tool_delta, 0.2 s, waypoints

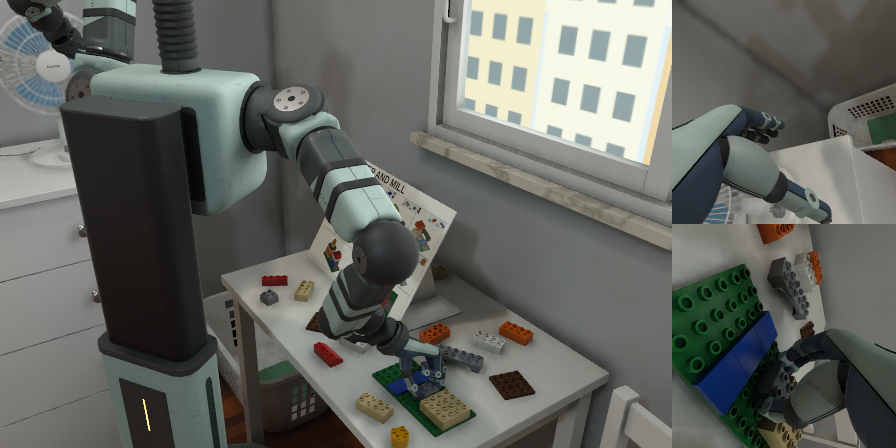R 159 770 888, 22 91 -35, 87 -1 50, 27, tips 10 16 104, 19 55 104, 6 57 104, -8 36 47. L -564 325 1425, 0 100 0, -41 0 -91, 81, tips 13 10 103, 18 -89 104, 3 -90 105, -11 -90 102. Base. Camera 792, -1 43 90, 100 1 0

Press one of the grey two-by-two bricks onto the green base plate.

R497499500501500500500t500500500i500501500m500500499r500500500 L502500499500500500500 B500500500
